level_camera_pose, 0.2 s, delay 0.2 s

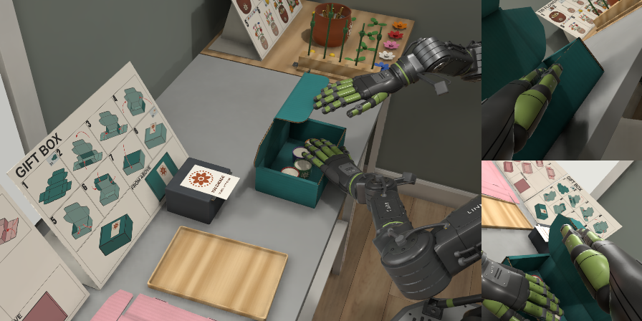R 267 778 1045, -36 93 -9, -89 -37 -26, 30, tips 56 104 74, 26 143 97, 5 154 102, -18 146 96, -40 123 85. L 234 945 1029, -23 87 43, 38 49 -79, 30, tips 55 -104 74, 27 -144 97, 4 -153 102, -18 -145 97, -40 -123 85. Base. Camera 948, 1 65 76, 100 -1 0
R567695511464593491411463474030t500500500i500500500m500500500r500500500l500500500 L559736507477587543538549421030t500500500i500500500m500500500r500500500l500500500 B500500500

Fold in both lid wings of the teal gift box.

R568697513484599497405483473029m499499501r500499501 L559741507479589541539546420026i501508508
